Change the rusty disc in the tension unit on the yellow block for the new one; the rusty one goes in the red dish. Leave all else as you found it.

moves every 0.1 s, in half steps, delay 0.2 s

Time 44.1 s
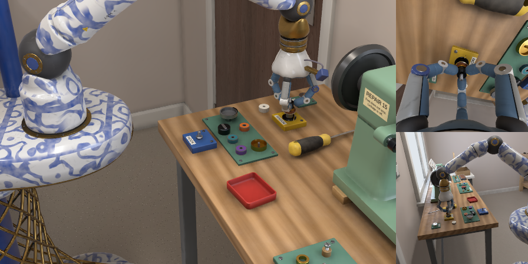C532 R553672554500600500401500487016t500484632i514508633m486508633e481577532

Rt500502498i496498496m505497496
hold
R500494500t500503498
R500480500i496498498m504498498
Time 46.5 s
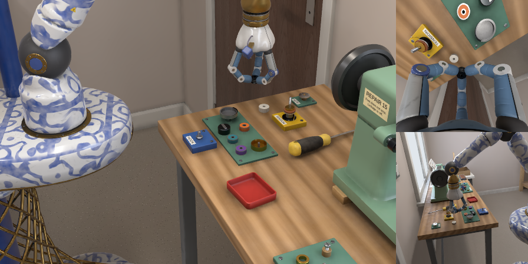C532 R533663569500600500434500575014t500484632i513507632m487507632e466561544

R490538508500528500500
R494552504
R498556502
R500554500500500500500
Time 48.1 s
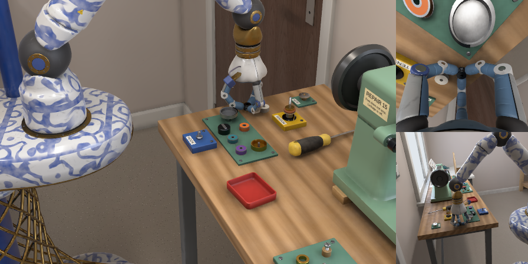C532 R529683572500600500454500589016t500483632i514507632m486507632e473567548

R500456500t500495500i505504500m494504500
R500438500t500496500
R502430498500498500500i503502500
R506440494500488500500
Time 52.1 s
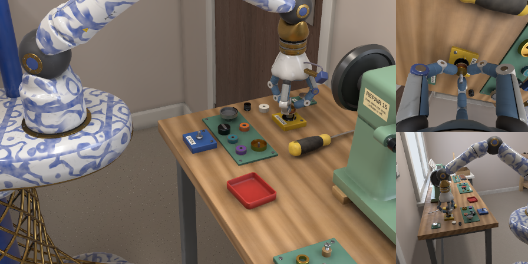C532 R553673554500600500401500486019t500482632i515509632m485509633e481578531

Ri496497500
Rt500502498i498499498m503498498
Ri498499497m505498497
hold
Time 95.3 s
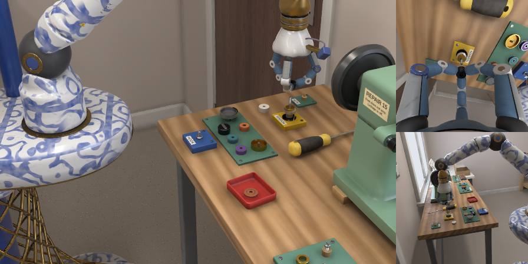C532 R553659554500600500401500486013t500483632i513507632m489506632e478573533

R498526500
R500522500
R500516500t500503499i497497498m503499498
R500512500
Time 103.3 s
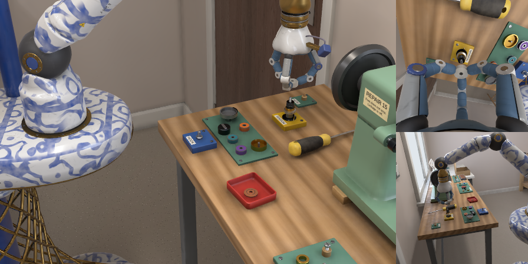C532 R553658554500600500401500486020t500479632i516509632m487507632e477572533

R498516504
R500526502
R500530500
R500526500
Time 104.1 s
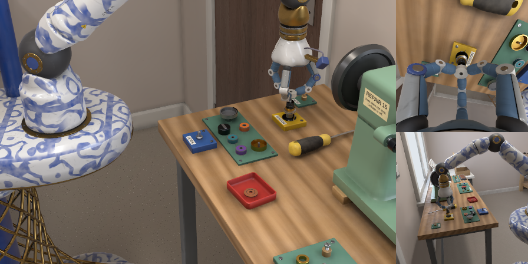C532 R553666555500600500401500486020t500479632i516509632m487507632e479574532

R500510500
R500508500
R500504500
R500504500500508500500
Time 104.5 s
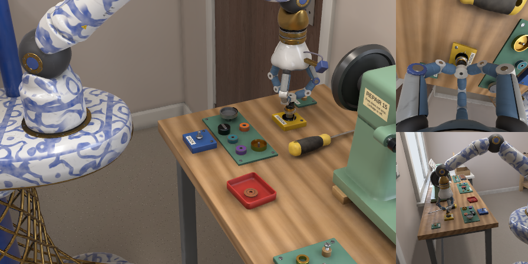C532 R552668555500600500401500486020t500479632i516509632m487507632e480575532

R500504500500546500500
R500504500500586500500
R500502500502606500500
R500502498502610500500
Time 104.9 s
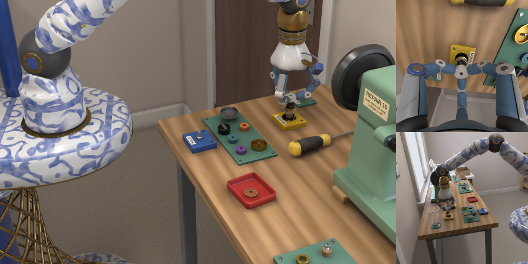C532 R553668555500600500400500509020t500479631i516509631m487507632e480575533

R498502498500610502500
R498502498500610502500
R498502498500610502500i490491493m512494492
R496502498502610500500
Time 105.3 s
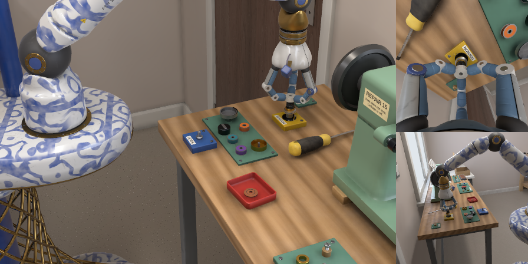C532 R553668555500600500438500578020t500479632i515509631m486507632e479573539

R494502498502610500500
R494502498500610502500
R494502498500610502500
R494502500502610502500
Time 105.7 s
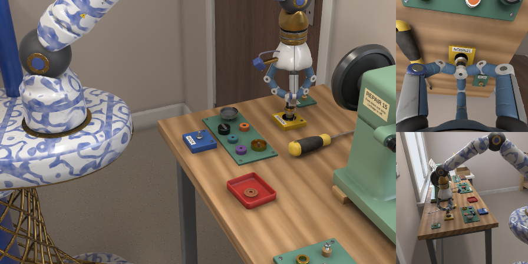C532 R553668555501600500515500599020t500479631i515509631m485507632e479572544

R492502500502610502500
R492502500500610502500
R492502502500610500500
R492502504502610500500
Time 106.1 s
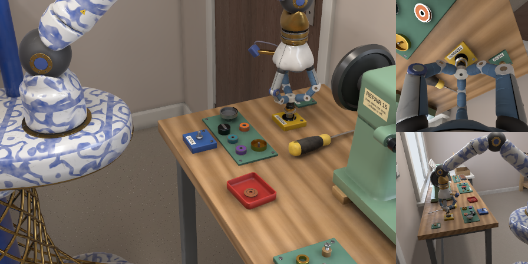C532 R554668554500600500582500557020t500480631i515509632m485508632e479572549

R492502504502610502500
R492502504502608502500
R492502506500608500500
R494502506500610500500m514492491e497504536
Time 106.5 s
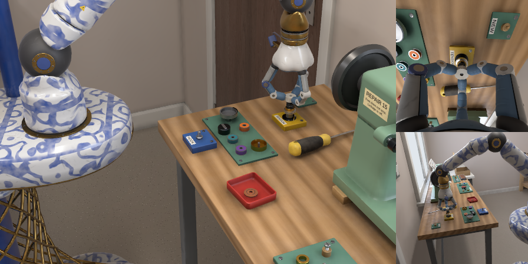C532 R553668554500600500598500479020t500481631i515510632m486509632e478572555

R494502506502610500500
R496502508502608500500
R496502508502610502500
R496502508502610502500
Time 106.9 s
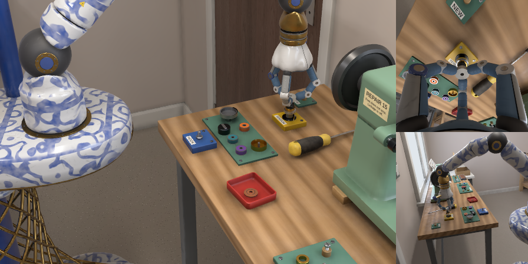C532 R553668553501600500552500415020t500481631i517509632m487510632e478573561

R498502508500608500500i488491492m512490491
R498502508500608500500
R498502508500610500500i487492491
R498502506502610500500
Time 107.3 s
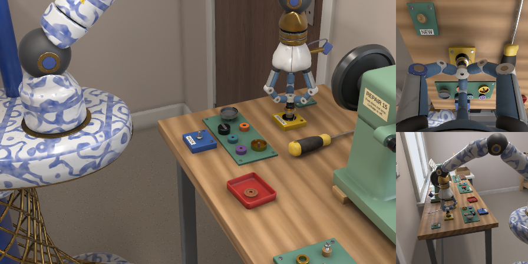C532 R553668554500600500473500404020t500481631i517509632m487509632e478575566

R498502506502608500500
R500502506500608502500
R500502506500610502500
R500502506500602500500
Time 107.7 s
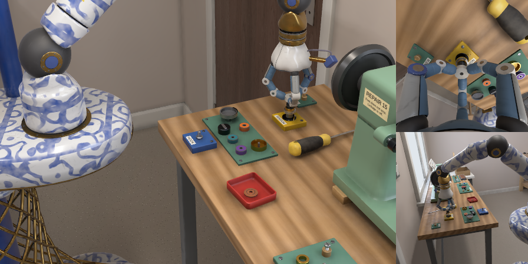C532 R553668554501600500412501453020t500480631i517508632m487508632e478577572

R498502504500564500500i487494492
hold
hold
hold
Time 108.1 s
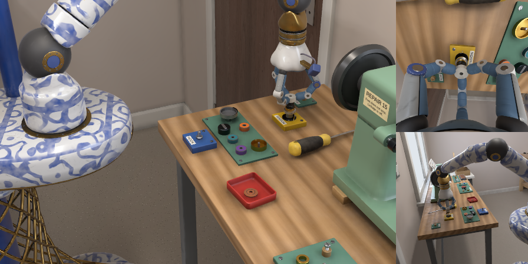C532 R553668554501600500401501510020t500479631i516509632m487508632e478579577

Rt500504498i494497496m506496496
R500502502t500501500i500499500m501500500
R502500502t500499500i501500500m499501500
R504498500500492500500t500498500i501501500m498501500
R504500500500454500500t500497500i501501500m498501500e502500494
R502500500500414500500t500497500i502501500m498501500
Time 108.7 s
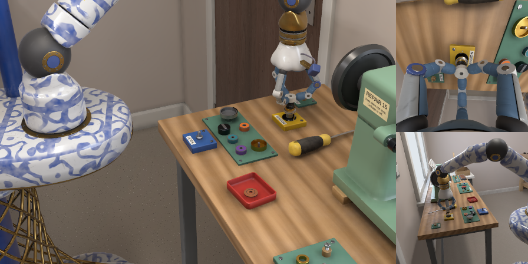C532 R553668554500600500400500510023t500478632i518510632m486508632e479580577

R500498500500396500500t500499500i503500500m497501500
R500498498500392500500i502500499
R500500498500392500500m499501500
R500500500500392500500m497502500
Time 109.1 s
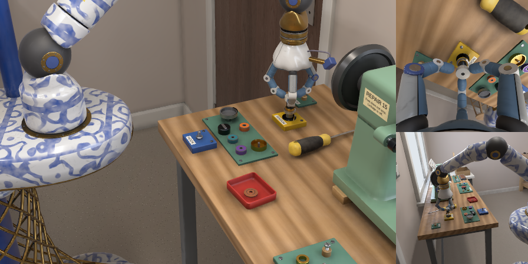C532 R553668554500600500414500449028t500476632i520511632m483510632e479578573

R500498500500392500500i500500501m497502500
R500498500500392498500t500500501
R500500498500392498500i500501501
R500500500500392500500
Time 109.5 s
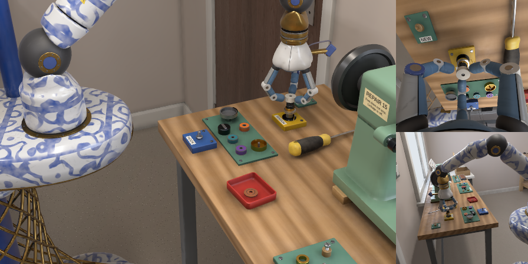C532 R553668554500600500478500402031t500476632i521511632m480511632e479576568

R500498500500392500500
R500500500500392500500
R500500498498392500500
R500498500498392500500
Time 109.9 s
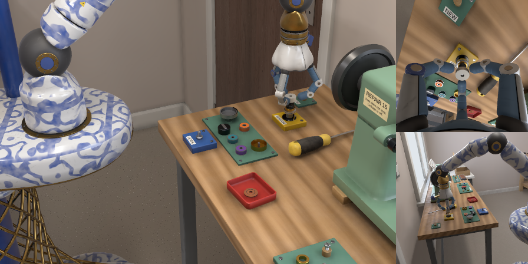C532 R553668554500600500556500417031t500476633i521512633m479512633e478573562

R500498500500394500500
R500500498500394500500
R500500498500392500500
R500500500500392500500
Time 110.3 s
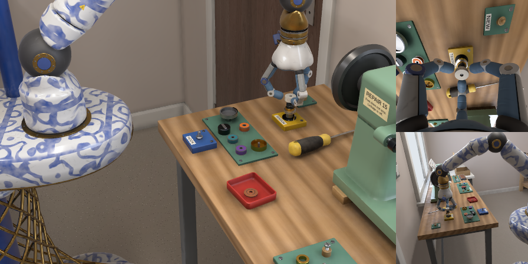C532 R553668554500600500599500484031t500476633i521512633m479512633e478572556

R500500500500392500500
R500500500498392500500
R500500500498392500500
R500500500500394500500
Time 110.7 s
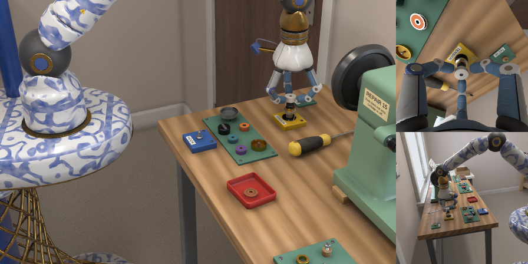C532 R553668554500600500579500561031t500476633i521512633m479512633e479572550

R500500500500394500500
R498500498500392500500
R498500500500392500500
R500500500500392500500
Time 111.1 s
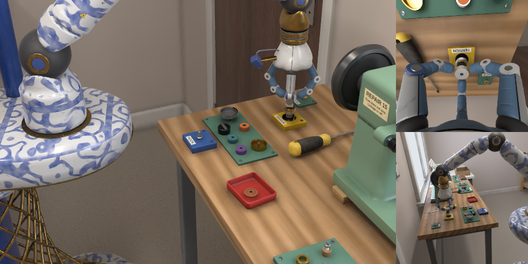C532 R553668554500600500510500599031t500476633i521512633m479512633e479572545

R500498500498392500500
R500498500498392500500
R500500500500392500500e502504482
R500500498500392500500
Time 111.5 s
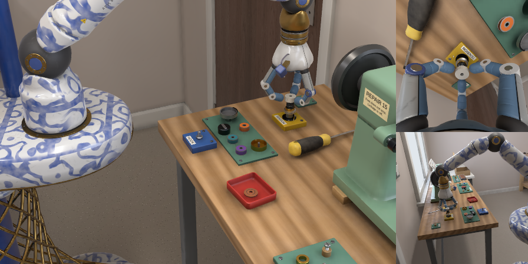C532 R553668554500600500434500576031t500476633i521512633m479512633e479573539

R500500500500394500500
R500500500500400500500
R500500498500438500500
R498500500500478500500
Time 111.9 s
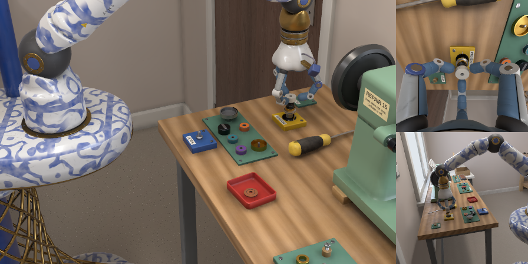C532 R553668554500600500400500505031t500476633i521512633m479512633e480575535

hold
hold
Rt500503500i498498500m502499500
Rt500505500i496497500m504498500
Rt500505500
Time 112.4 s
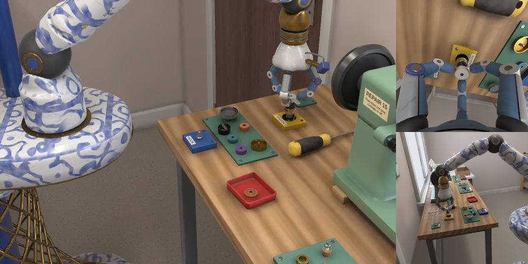C532 R553668554500600500401500486031t500476633i521512633m479512633e480576533

Rt500504500i496498500m504498500
Rt500499500i495498500m504497500
R500500500i499500500m501500500
Rt500503497i495497496m505497496
Rt500508495i490494492m510494492
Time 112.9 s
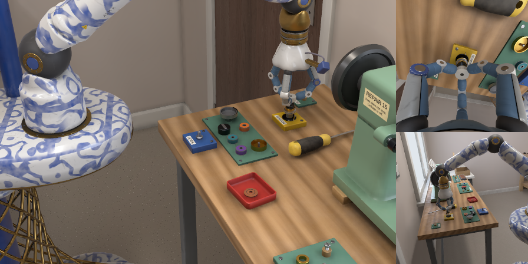C532 R553668554500600500401500486023t500480633i517509633m484509633e480576533

R500500500500508500500t500507496i490495493m509495493
R500498500500546500500
R500498500500586500500i491495495m508495495
R500498500500604500500m509495495
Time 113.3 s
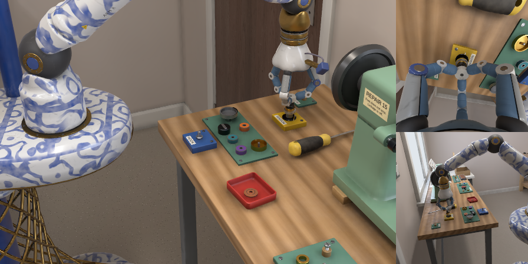C532 R553668554500600500400500493020t500481631i516509632m485509631e480576533

R500498500500608500500t500506497i489495494m510494494
R500498500500608500500t500508496i488494492m511493493
R500498500500608500500i487494491m511493492
R500498500500608500500
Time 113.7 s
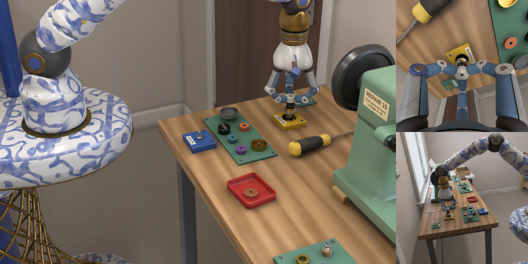C532 R553668554500600500424500565020t500481631i516508632m485509632e480574538

R500498500500608500500
R500498500502608500500
R500498500502610500500
R500498500500608500500
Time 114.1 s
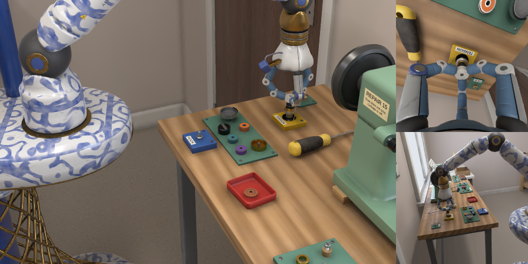C532 R553668554500600500495500600020t500482632i516508632m485509632e479573543

R500498502500608500500
R500498502500608500500
R500498502500608500500
R498498502500608500500
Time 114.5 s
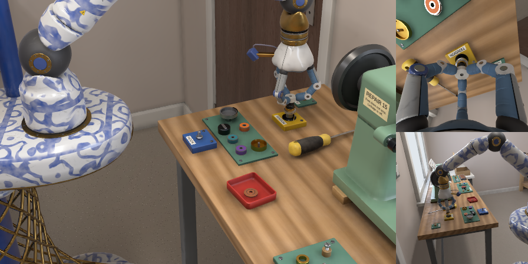C532 R553668554500600500569500572020t500482632i516508632m485509632e479572549

R498498502502608500500t500508495i487495492m511492492
R500498502502608500500
R500498502500608500500
R498498502500608500500
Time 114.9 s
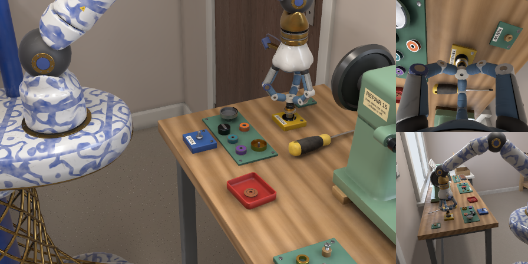C532 R553668554500600500600500499020t500482632i516508632m485509632e479572554

R498498502500608500500
R500498502500606500500
R500498502502608500500
R498498502502608500500
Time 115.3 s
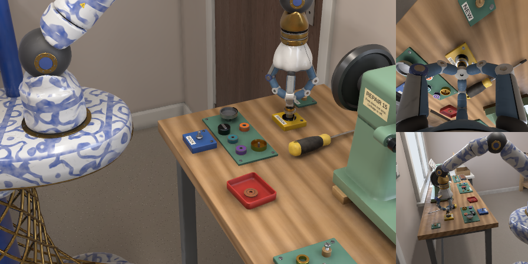C532 R553668554500600500568500426020t500482632i515509632m484509632e478573559

R498498504500608500500
R500498504500608500500e501512534
R500498502500608500500
R500498502500608500500
